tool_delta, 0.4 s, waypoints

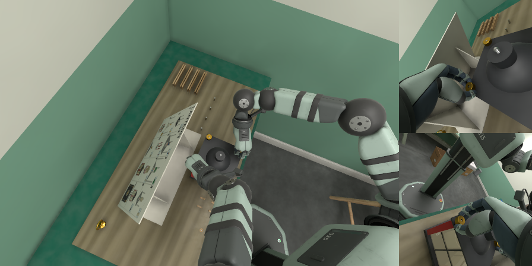R 208 687 222, 1 100 -7, 12 -7 -99, 17, tips 12 22 105, 20 53 106, 6 51 106, -8 34 55. L 46 688 156, -4 100 5, 59 6 -80, 15, tips 13 -25 104, 20 -53 105, 5 -52 105, -8 -34 54. Base. Camera 880, 8 92 38, 100 -8 0

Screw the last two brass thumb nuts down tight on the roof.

R500500500500494586483t502512498i499494499m500497498r500500497 L500499501500506585485t500488497i499508498m500506498r500500497 B500500500
